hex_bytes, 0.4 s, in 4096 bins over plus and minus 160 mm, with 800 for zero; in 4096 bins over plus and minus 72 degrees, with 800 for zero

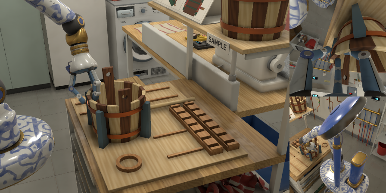R -190 519 1051, 21 89 -41, 95 -9 30, 32, tips 0 -29 146, 18 11 145, -18 11 146. Base. Camera 1565, -1 44 90, 100 2 0

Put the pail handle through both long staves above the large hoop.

7C580B747800800800B9F8008137F98358168067F580580C800800800
